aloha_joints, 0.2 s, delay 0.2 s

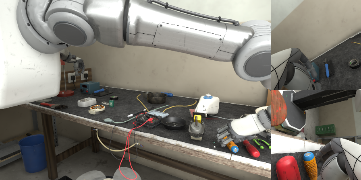R joints 52 70 -106 50 -2 78 -16, 576 -497 22, 52 43 -74, -64 77 -1, 38, tips 14 23 134, 25 78 135, 6 78 135, -11 78 132. L joints 87 82 -103 99 -141 38 -96, 698 438 202, 30 7 -95, -93 -20 -31, 5, tips 17 -35 122, 18 -67 124, 7 -47 80, -11 -44 71. Torso joints 675. Camera -220 -582 389, 82 53 -22, 54 -84 -1
[1.524, 1.428, -1.793, 1.721, -2.468, 0.655, -1.667, 0.05, 0.017, -0.035, 0.122, 0.018, -0.067, 0.124, 0.007, -0.047, 0.080, -0.011, -0.044, 0.071, 0.900, 1.214, -1.850, 0.866, -0.027, 1.357, -0.271, 0.37, 0.014, 0.023, 0.134, 0.025, 0.078, 0.135, 0.006, 0.078, 0.135, -0.011, 0.078, 0.132, 0.675]

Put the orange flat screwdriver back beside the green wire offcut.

[1.524, 1.428, -1.793, 1.722, -2.469, 0.655, -1.666, 0.05, 0.017, -0.035, 0.122, 0.018, -0.067, 0.124, 0.007, -0.046, 0.079, -0.011, -0.043, 0.072, 0.932, 1.263, -1.841, 0.929, -0.051, 1.346, -0.241, 0.54, 0.012, 0.014, 0.134, 0.025, 0.088, 0.135, 0.006, 0.089, 0.135, -0.011, 0.089, 0.132, 0.675]
